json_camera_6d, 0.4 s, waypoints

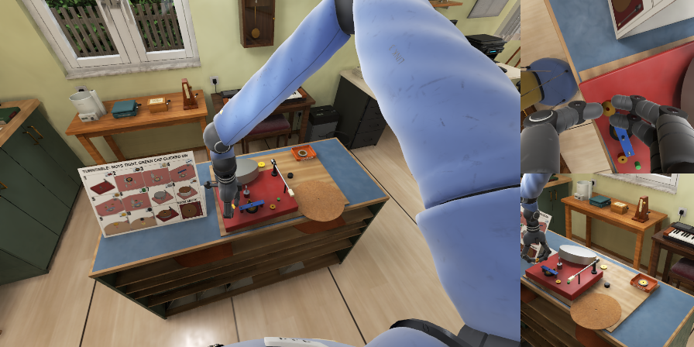R -113 139 849, 1 69 72, 8 -72 69, 10, tips 0 -18 159, 15 15 160, -15 14 160. Base. Head -7 46. Camera 1677, 0 -69 -72
{"arm": {"position": [-0.113, 0.139, 0.849], "rotation": [-0.997, -0.055, 0.060, 0.081, -0.723, 0.687], "gripper": 0.010, "thumb": [0.000, -0.018, 0.159], "index": [0.015, 0.015, 0.160], "middle": [-0.015, 0.014, 0.160]}, "base": [0.000, 0.000, 0.000], "head": [-0.118, 0.799]}

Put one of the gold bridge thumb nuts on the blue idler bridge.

{"arm": {"position": [-0.144, 0.164, 0.847], "rotation": [-0.997, -0.056, 0.058, 0.081, -0.722, 0.687], "gripper": 0.000, "thumb": [0.000, -0.010, 0.154], "index": [0.015, 0.010, 0.159], "middle": [-0.015, 0.011, 0.158]}, "base": [0.000, 0.000, 0.000], "head": [-0.118, 0.799]}
